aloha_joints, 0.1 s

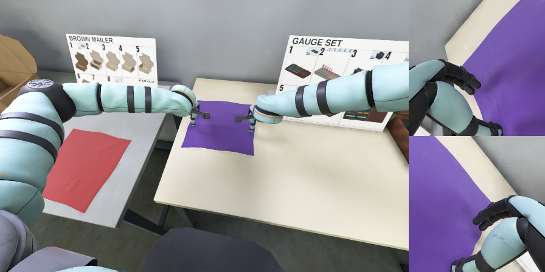R joints 107 35 -118 90 -139 50 -93, 586 -68 28, 2 0 -100, 100 6 2, 56, tips 13 5 105, 17 73 105, 4 74 105. L joints 79 53 -83 99 63 -74 104, 574 156 28, 1 0 -100, -100 -6 -1, 56, tips 12 -5 104, 18 -74 105, 3 -74 105. Torso joints 238. Base. Head 11 46. Camera 141 17 514, 58 14 -80, 20 -98 -3
[1.378, 0.923, -1.448, 1.736, 1.107, -1.299, 1.808, 0.69, 0.012, -0.005, 0.104, 0.018, -0.074, 0.105, 0.003, -0.074, 0.105, 1.863, 0.615, -2.062, 1.571, -2.418, 0.874, -1.620, 0.69, 0.013, 0.005, 0.105, 0.017, 0.073, 0.105, 0.004, 0.074, 0.105, 0.238, 0.000, 0.000, 0.000, 0.201, 0.800]

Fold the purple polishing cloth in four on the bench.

[1.363, 0.910, -1.451, 1.717, 1.084, -1.284, 1.805, 0.69, 0.012, -0.005, 0.104, 0.018, -0.074, 0.105, 0.003, -0.074, 0.105, 1.845, 0.605, -2.062, 1.551, -2.432, 0.867, -1.612, 0.70, 0.013, 0.005, 0.105, 0.017, 0.073, 0.105, 0.004, 0.074, 0.105, 0.238, 0.000, 0.000, 0.000, 0.200, 0.800]
